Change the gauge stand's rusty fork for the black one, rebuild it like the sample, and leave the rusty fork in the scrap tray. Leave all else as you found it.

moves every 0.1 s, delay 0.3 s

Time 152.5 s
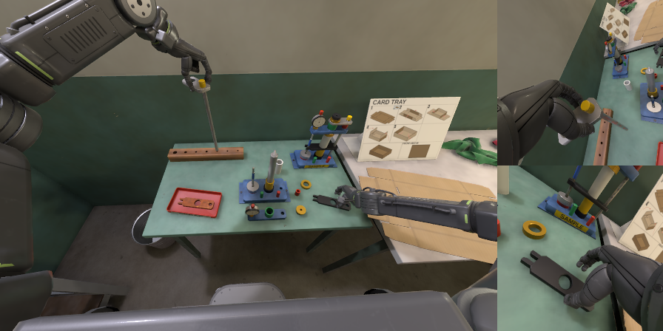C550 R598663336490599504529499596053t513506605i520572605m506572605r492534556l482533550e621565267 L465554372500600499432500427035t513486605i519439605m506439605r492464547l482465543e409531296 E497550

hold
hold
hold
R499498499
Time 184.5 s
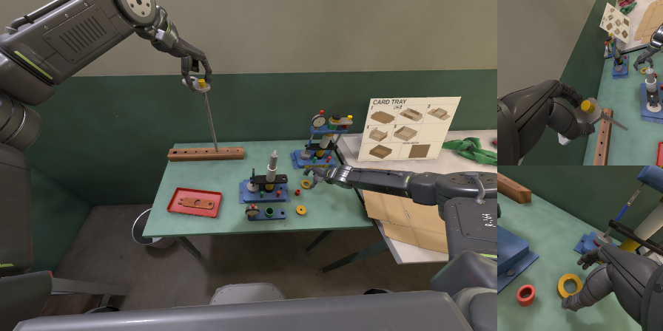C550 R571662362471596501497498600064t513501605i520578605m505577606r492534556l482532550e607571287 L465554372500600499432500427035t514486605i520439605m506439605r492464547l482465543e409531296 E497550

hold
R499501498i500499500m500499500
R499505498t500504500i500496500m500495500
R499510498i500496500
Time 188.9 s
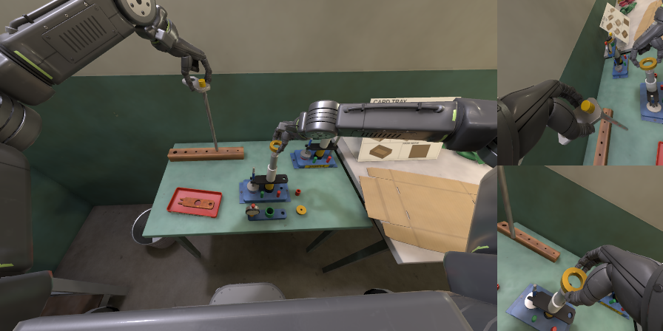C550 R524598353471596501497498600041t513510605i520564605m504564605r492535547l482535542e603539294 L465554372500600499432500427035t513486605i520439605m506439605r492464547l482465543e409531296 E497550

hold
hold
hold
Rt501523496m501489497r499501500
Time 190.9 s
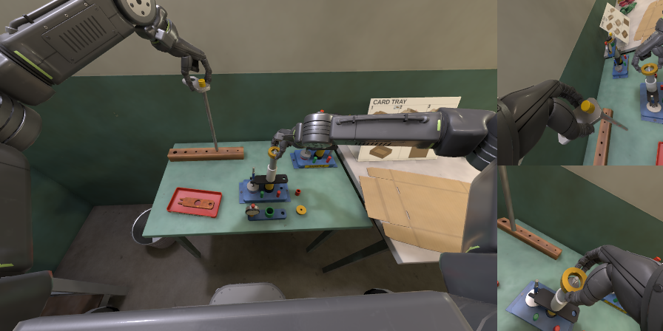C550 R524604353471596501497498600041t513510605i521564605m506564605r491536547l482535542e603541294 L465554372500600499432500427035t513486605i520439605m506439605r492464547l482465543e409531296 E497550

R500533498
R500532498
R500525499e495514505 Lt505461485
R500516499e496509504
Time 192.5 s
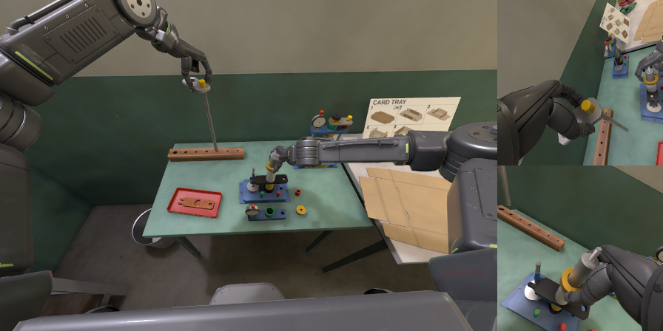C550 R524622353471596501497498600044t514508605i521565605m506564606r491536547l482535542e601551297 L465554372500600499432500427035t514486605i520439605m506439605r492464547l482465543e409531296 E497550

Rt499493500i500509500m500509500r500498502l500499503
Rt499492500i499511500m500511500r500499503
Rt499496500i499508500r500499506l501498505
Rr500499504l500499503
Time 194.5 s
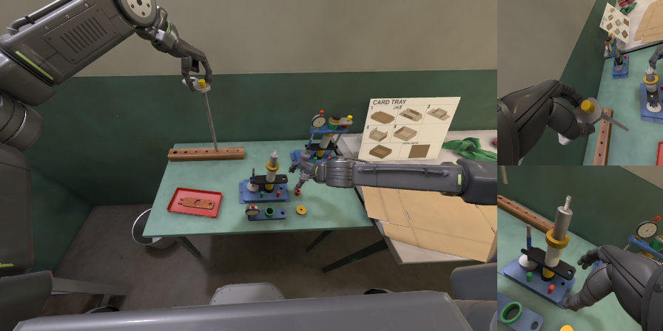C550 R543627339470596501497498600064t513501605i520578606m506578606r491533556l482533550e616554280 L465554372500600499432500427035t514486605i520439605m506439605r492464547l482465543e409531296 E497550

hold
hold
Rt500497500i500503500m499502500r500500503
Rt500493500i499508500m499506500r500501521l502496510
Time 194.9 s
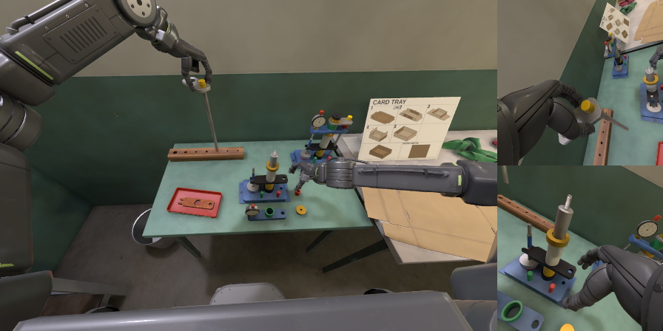C550 R543627339470596501497498600064t513501605i520578606m506578606r491533556l482533550e616554280 L465554372500600499432500427035t514486605i520439605m506439605r492464547l482465543e409531296 E497550

Rt500490499i498508500m498510500r498523542l499509532
Rt500492498i498507498m498510499r498552541l495537539
Rr498551523l493555522
Rr500529504l495545502
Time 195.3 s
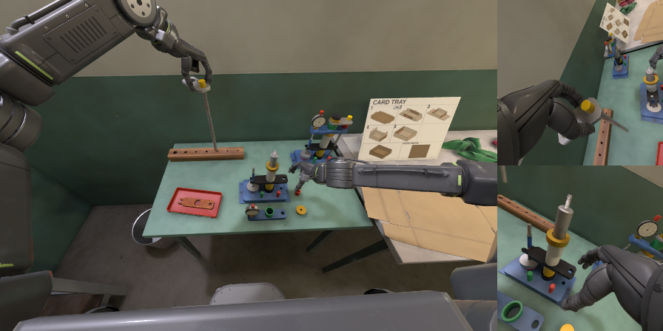C550 R543627339470596501497498600075t512496605i519584606m505582606r492532570l483530557e616554280 L465554372500600499432500427035t514486605i520439605m506439605r492464547l482465543e409531296 E497550

Rr500513498l500519496
Rl501506498
Rr500505499l500503498
hold
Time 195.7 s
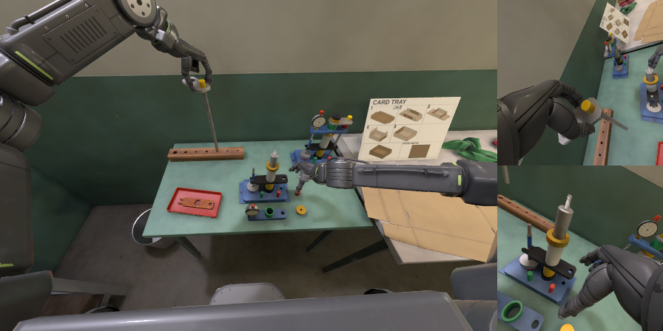C550 R543627339470596501497498600081t513490603i517586605m503590605r489584603l476584588e616554280 L465554372500600499432500427035t514486605i520439605m506439605r492464547l482465543e409531296 E497550

hold
R497501496t500510501i500497500m500495500r500496500l500496502
R494503494i500492500m500489500r500490500l500495503
R487507489499500499500t500509501i500491499m500487500r500488500l500495502
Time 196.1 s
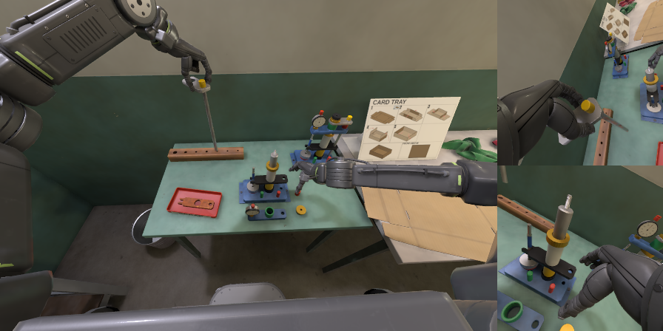C550 R543627339470596501497498600081t512490603i517586605m503590605r489590602l477585587e616554280 L465554372500600499432500427035t514486605i520439605m506439605r492464547l482465543e409531296 E497550

R480510485t500507501i500494499m500494501r500490500l500496502
R471516479498500498500i500500499m500495500r500495500l500498501
R465521475498500497500t500504500i501500500m500499500l500498501e477515527
R461526473497500497500t500509500i500496500m500497500r500499500
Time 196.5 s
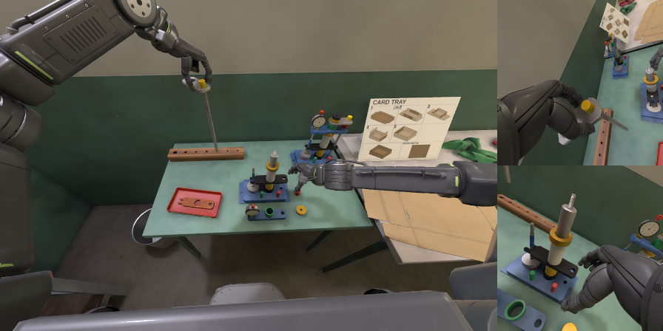C550 R540628337471596500497499600065t513500604i517576606m503578605r489579602l477579590e615556282 L465554372500600499432500427035t514486605i520439605m506439605r492464547l482465543e409531297 E497550

R460530473498500497500t500501500i500498500m500499500
R464533477498500498500t500498500m500499500
R470535482i500501500
R477537489499500499500i500501500e474528514
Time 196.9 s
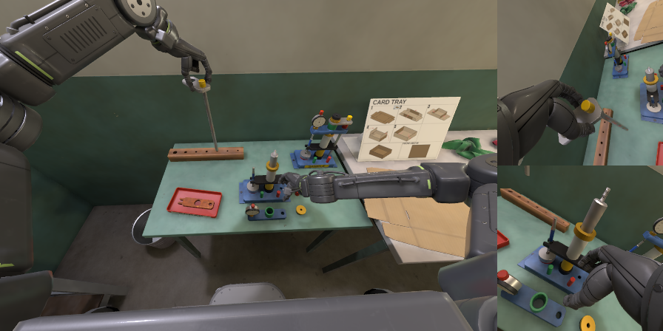C550 R529636329474596498497502600054t513508605i518574605m503575605r489576602l477577591e606562291 L465554372500600499432500427035t514486605i520439605m506439605r492464547l482465543e409531297 E497550

R482539493e474527511
R486538496e478525507
R489534497e482522504
R493525498
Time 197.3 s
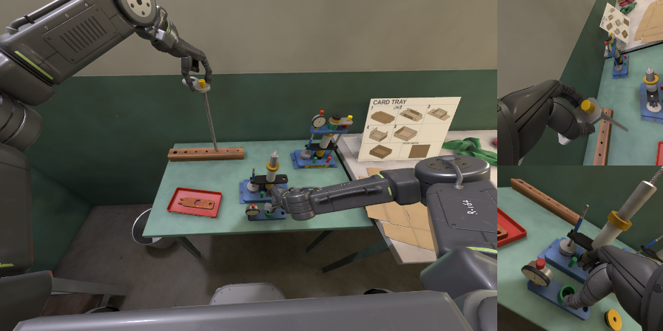C550 R519648324476597496497503600058t512504605i518574605m503575605r489575602l477577591e597572296 L465554372500600499432500427035t514486605i520439605m506439605r492464547l482465543e409531296 E497550

R496516498
R498508499
hold
hold
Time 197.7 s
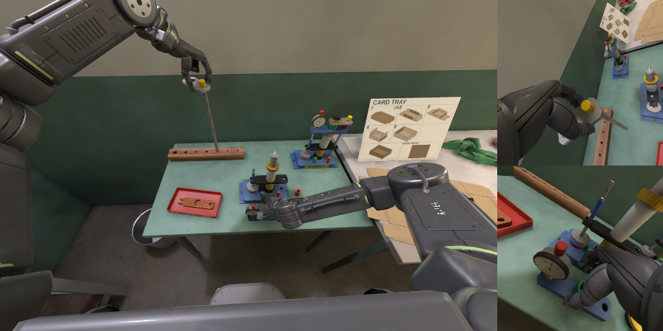C550 R515659323476597496497504600058t512504605i518574605m503575605r489575602l477577591e592579297 L465554372500600499432500427035t514486605i520439605m506439605r492464547l482465543e409531296 E497550

hold
R500502499t500502500i500497500m500497500r500497500l500498501
R500506499t500504500i500495500m500495500r500495500l500495501
R501511498i500495500m500495500r500495500
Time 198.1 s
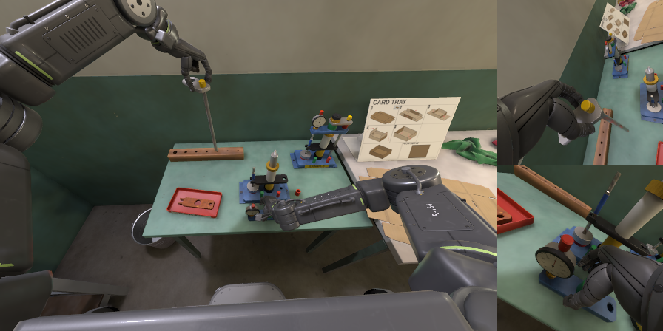C550 R515661323476597496497503600058t512504605i518574605m503575605r489575602l477577591e591579297 L465554372500600499432500427035t514486605i520439605m506439605r492464547l482465543e409531296 E497550

R501515499500499500500t500504500i500495500m500495500r500495500l500496500
R501514499t500504500i500495500m500495500r500495500l500497500
R501511499i500495500m500495500r500495500l500496500
Rt500504500i500495500m500495500r500495500l500496500
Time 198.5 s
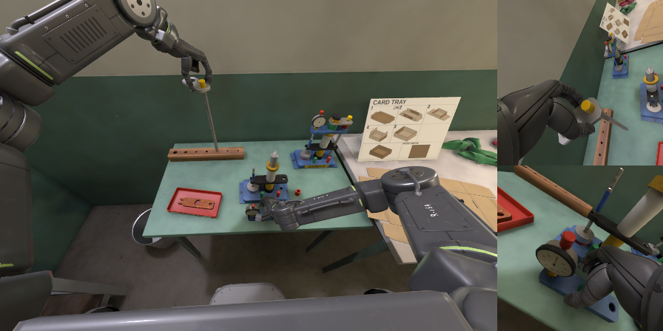C550 R515664323476597496497503600050t513508605i518569605m503570605r489570602l477572592e591581297 L465554372500600499432500427035t514486605i520439605m506439605r492464547l482465543e409531296 E497550

R501502499t500504500i500495500m500495500r500495500 Lt503461485m498517494
Rt500500499i500495500m500495500r500495500l500497500
Ri500499500m500499500r500494500l500496500
Rt501514498i500494499m500498499r500498500l500493500
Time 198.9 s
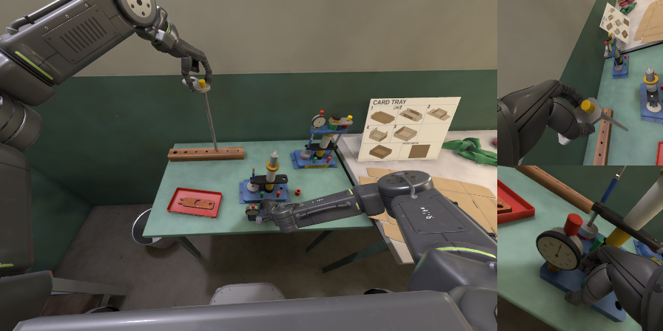C550 R515667323476597496496504600040t513511605i518563605m503564605r489564602l477567592e590583296 L465554372500600499432500427035t514486605i520439605m506439605r492464547l482465543e409531296 E497550

Rt502528494i500489497m500496498r500497499
Rt503535490i500485495m500492497r500496499
Ri499484496
Rt502533490i499482496m500490498r501495499
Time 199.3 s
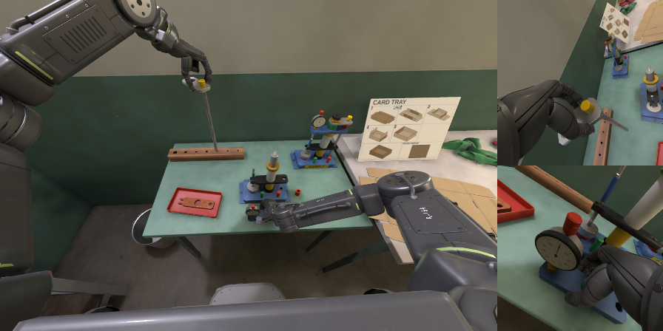C550 R515667323476597496496504600037t513512604i518561605m503562605r489561603l477561592e590583296 L465554372500600499432500427035t513486605i520439605m504439605r492464547l482465543e409531296 E497550

hold
R500499500i500482495
hold
hold
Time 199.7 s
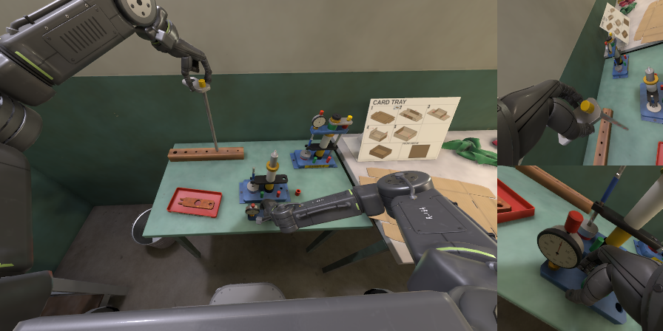C550 R515667323476597496496503600035t514513604i517561606m503561605r489561602l477560592e590583296 L465554372500600499432500427035t513486605i520439605m504439605r492464547l482465543e409531296 E497550

hold
hold
hold
R500496499t501534489m501491497
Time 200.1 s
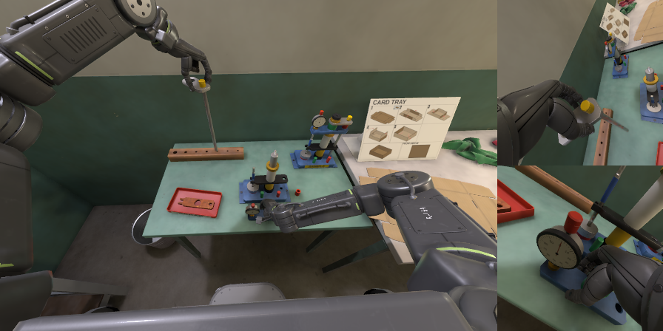C550 R515667323476597496496504600035t514513604i518561605m503561605r490561602l477560592e590583296 L465554372500600499432500427035t513486605i520439605m504439605r492464547l482465543e409531297 E497550

R501493499e500494503
R500487499e502491504
R501482499e503488504
R500480498
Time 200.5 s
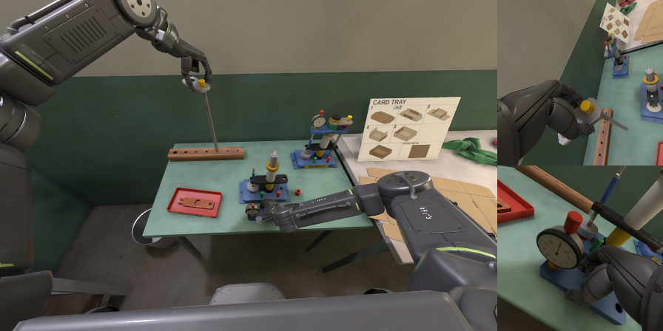C550 R515667323476597496496504600035t514513604i518561605m503561605r490561602l477560592e590583296 L465554372500600499432500427035t513486605i520439605m504439605r492464547l482465543e409531296 E497550

R500479499
R500482498
R500485499
R501490499
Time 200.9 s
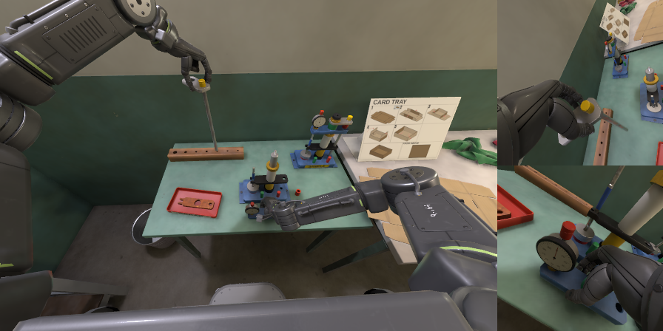C550 R515662323476597496496504600035t514513604i518561605m503561605r490561602l477560592e592579297 L465554372500600499432500427035t513486605i520439605m504439605r492464547l482465543e409531296 E497550

R500493499
Rt500534489l501498499
hold
hold
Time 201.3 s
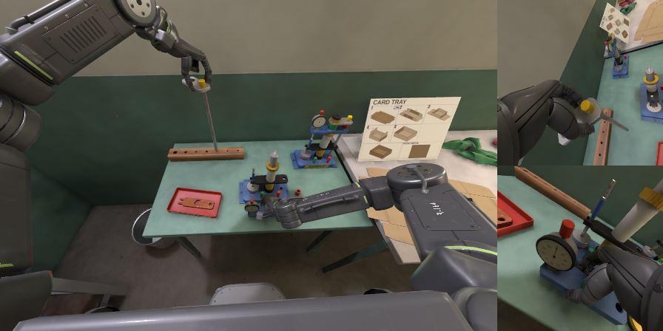C550 R515658323476597496496504600035t514513604i518561605m503561605r490561602l477560592e593577297 L465554372500600499432500427035t513486605i520439605m504439605r492464547l482465543e409531296 E497550

Lt502461485
hold
R500495499
R500492499500500501500
